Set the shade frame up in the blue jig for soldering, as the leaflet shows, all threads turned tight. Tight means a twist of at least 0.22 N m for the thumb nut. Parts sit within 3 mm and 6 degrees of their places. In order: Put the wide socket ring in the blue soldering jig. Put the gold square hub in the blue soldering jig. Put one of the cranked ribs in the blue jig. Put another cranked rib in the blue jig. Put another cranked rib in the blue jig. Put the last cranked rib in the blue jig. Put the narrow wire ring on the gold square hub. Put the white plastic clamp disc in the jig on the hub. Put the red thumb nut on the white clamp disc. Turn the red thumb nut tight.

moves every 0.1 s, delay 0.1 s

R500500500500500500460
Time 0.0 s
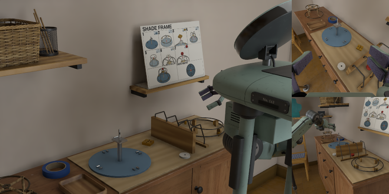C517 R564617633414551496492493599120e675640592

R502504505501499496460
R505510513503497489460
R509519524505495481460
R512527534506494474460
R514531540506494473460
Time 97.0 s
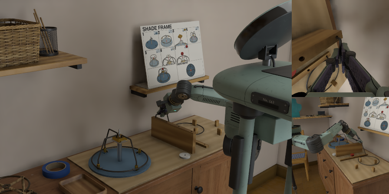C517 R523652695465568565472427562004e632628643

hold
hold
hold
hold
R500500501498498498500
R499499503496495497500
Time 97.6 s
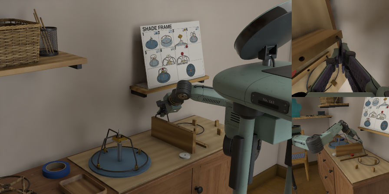C517 R523652695465568565472427562004e632628643

R499499503495494496500
R499499503495494496500
R498499503495494496500
R498499503495493496500
R498499503495493496500e494492502
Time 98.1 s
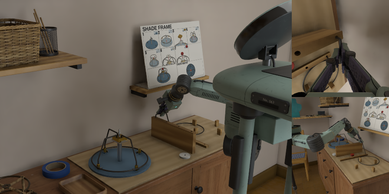C517 R522651697464576554461435565004e630626643

R498499503495494495500
R498499503496494495500
R498499503496494496500
R499499503496494496500
R499500503497495497500
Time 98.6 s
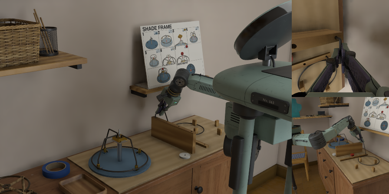C517 R521651698465583543447444564004e626623645

R499500501498498498500
hold
hold
hold
hold
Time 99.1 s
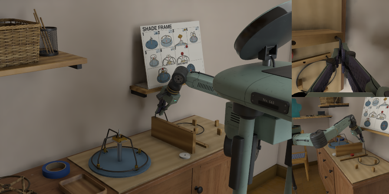C517 R521651699466586538443448564004e624622646

R500490500
R500480497
R499473487e499484498
R497470477e501480496
R496464468e500477495
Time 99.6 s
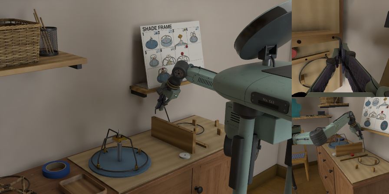C517 R520642695466586539443448564004e623618645

R495461462e498476495
R493459458e495472494
R490462456
R482475454
R474489452e480480500
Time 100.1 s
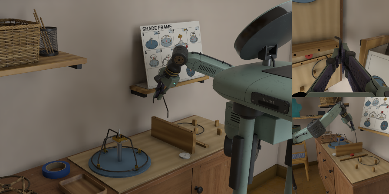C517 R517622673466585539443448564004e622605642

R468504452e476484502
R467512453e471492506
R466517455e463505512
R466518456499499500500e460506511
R467519457e461498505
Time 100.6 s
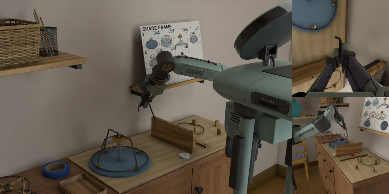C517 R500626648466586539443448564004e607599645

R469519458e461495502
R475522467e463510506
R481525477e470519508
R488523487
R494516493
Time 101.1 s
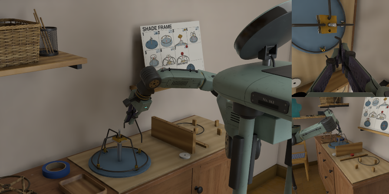C517 R486638630466586538443449564004e586602648

R498509497
R499505499
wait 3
R500500500
R499501500
R499503500
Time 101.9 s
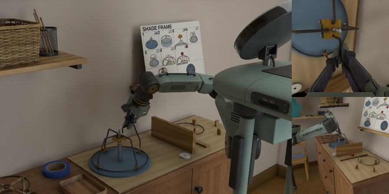C517 R485642629466586538443449564004e584605649

R500505500
R500505499501500500500
R500505500
R500505500
R500506500
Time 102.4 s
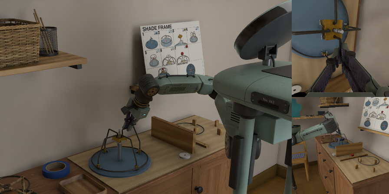C517 R485644629466586539443448563004e584605649

R500505500
R500505500
R501505500
R501505501
R501504501
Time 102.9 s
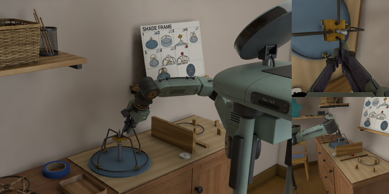C517 R485647629466586539443448564004e584607649

hold
R500501500
hold
hold
R500501500500500500516
hold
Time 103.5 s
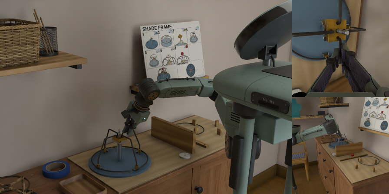C517 R485648629465585538443448564004e584608650

hold
R500499500
hold
hold
R502495498
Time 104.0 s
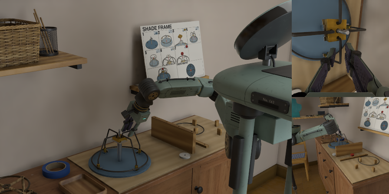C517 R485648629465585538443448564022e584608650

R507485495e504490497
R516483501500498498500e515492498
R527488516499495496500e530501500
R535496530498492493496e542511502
R539499537498490492500e545515500
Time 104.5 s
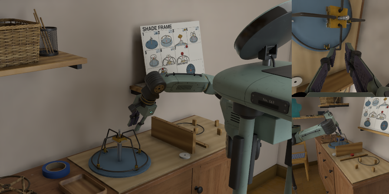C517 R494642633467587536438451561022e591606649

R541501539497488492500e546519498
R542502541497486491500e543519496
R542504541497484490500e536516494
R542505542497483490500
R540506541496482490500
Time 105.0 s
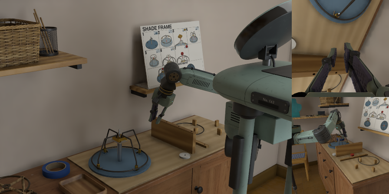C517 R516643655474594523417466544018e615616648

R539507540496480489500e516507495
R539509541497479488500e518491491
R539510542498481489500e514489492
R538511541498483491500e510488493
R538514542498484492500e510489493
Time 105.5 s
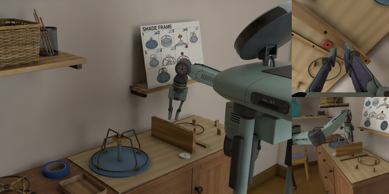C517 R537648677487599509402485512018e626618644

R538515542499487493500e505496497
R538516542499489494500e503506500
R536518542499491496500e502510501
R536520541499493497500e500510502
R536521541499494497500e497509503
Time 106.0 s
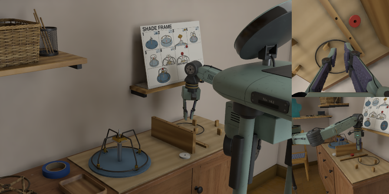C517 R557657700495600503401495491018e629618643

R535520541499494497500e492506505
R531518538499494497500
R526516532500495497500
R521513525500497498500
R514509517500498499500
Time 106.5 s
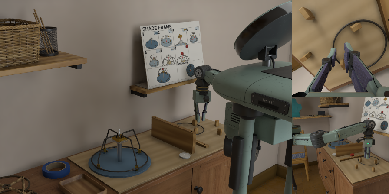C517 R574666720499600500402499481018e624622646

R508505511501498499500
R503502506
hold
hold
R500501500
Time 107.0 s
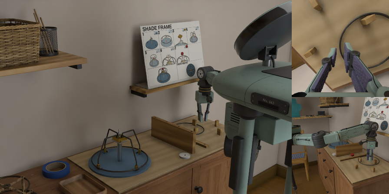C517 R578668724500600500402500479018e622623647

hold
R500500500
R500505500
R500514500
R500521500e503507500
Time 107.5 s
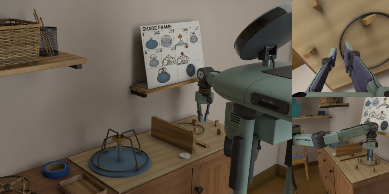C517 R578670724500600500402500479018e622624647

R500520500
R500515500
R500510500
R500506500
R500504499
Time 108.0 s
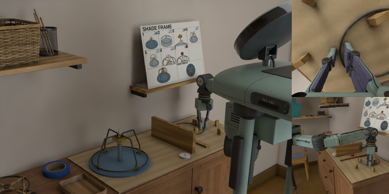C517 R578678724500600500402500479018e623627647

R500505500
hold
hold
R500505500500500500491
R500505500500500500491
R500505500500500499491
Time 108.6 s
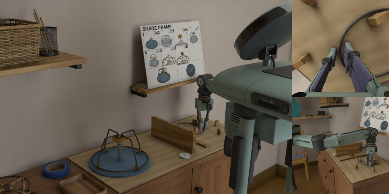C517 R578678724500600500402500479016e623628647

R500505500500500499493
R501504500500500500492
hold
hold
hold
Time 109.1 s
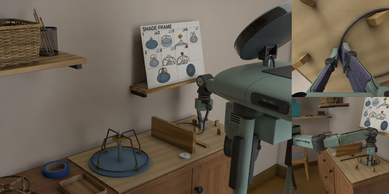C517 R578678724500600500402500479007e623628647

hold
hold
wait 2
R501501500
R501499500500499499500
R502498502500496499500
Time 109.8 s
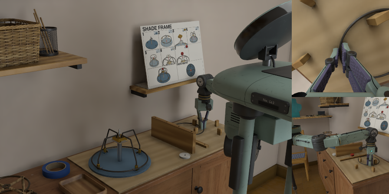C517 R578678724500600500402500479007e623628647

R503497504500494499500
R504497505500492500500
R505498506500491500500
R505498506500490499500
R505498506501490498500
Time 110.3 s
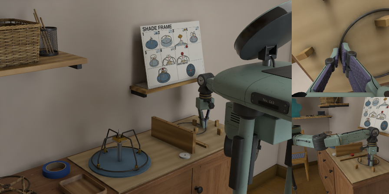C517 R580677726501600500406501466007e622627647

R504498506502490497500
R504498506502491496500
R504498505502491495500
R503498505503491495500
R502498504504491495500e502492499
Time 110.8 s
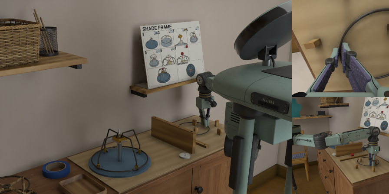C517 R582676730508600504414508449007e620626648

R503499504504492494500
R502499503504493493500
R502499503505493493500
R501498502506493493500
R502498502506493493500
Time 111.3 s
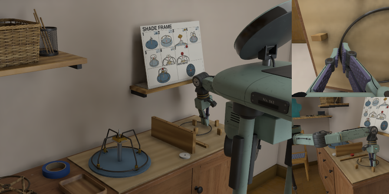C517 R583676732518597514424523439007e621623647

R501499502506494493500
R500500502506495493500
R500500501506496493500
R501499500507497493500
R501499500507497493500
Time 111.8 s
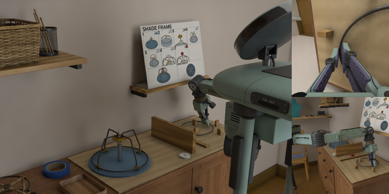C517 R583675732528592527434539436007e623621646

R500500500507497492500
R499500500507498492500
R499500500508499493500e500493499
R499499500507500493500
R499496499507500493500
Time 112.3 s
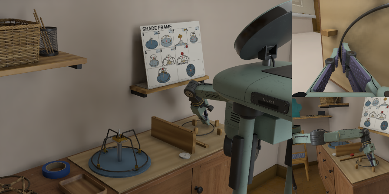C517 R583675732539582541443557441006e625619645

R499491499
R500487500499500500500
R501484501498500502500
R500485500498500502500
R500487500498500502500
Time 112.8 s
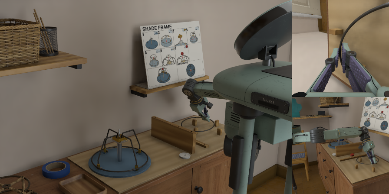C517 R583669732542580543445560442006e624616645

R500489500
R500492500499500501500
R500493500499500501500
hold
hold
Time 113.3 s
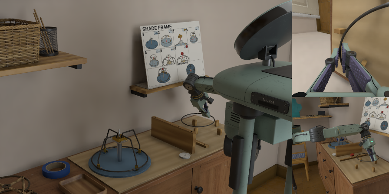C517 R583664732540582542444558441006e624614644

hold
R500497500
R499493500
R498489498
R496488496e499491498
R493489492499499500500e500490497
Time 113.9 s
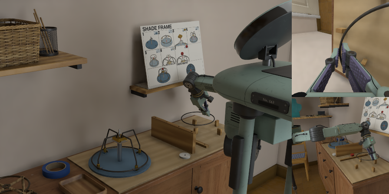C517 R583662732540582542444558441006e624613644

R490489489499498500500
R488489487500498501500
R486488486500498501500
R484486484499498500500
R483485483499498500500
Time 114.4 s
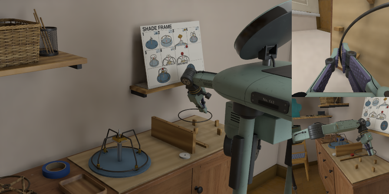C517 R577655726538582543445557439006e624609643

R481485482499497500500e497488497
R481486481499497500500
R480486481499497500500
R479487481499497501500
R478488481499497501500
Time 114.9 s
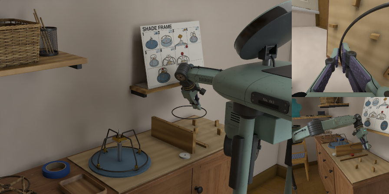C517 R567648716536582544449557436006e622603642

R478490481499497500500e493491499
R478491481500496500500e492490499
R478492481499496500500
R477492481499497500500
R477493481499497500500
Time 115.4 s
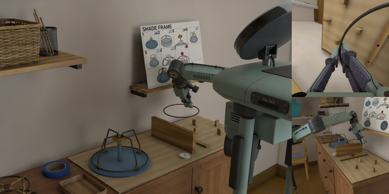C517 R555642705532583546453556432006e618599642

R476495481499496501500
R475496481499496501500e488494501
R476496482500496500500
R475496481500496500500
R475496481499496501500
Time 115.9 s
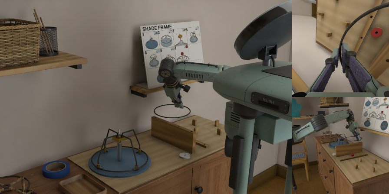C517 R542639695529583548458556428006e611597643

R476496482499496501500
R476497481499496500500e483495501
R477497482499497500500
R485498489499498500500
R496499497
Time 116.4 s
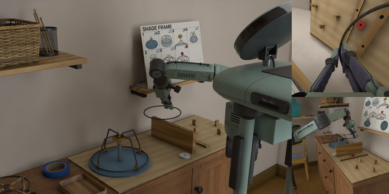C517 R529637684525584549463555425006e603595644

hold
hold
R489498492500498500500
R479497484500496500500
R475496481500496500500
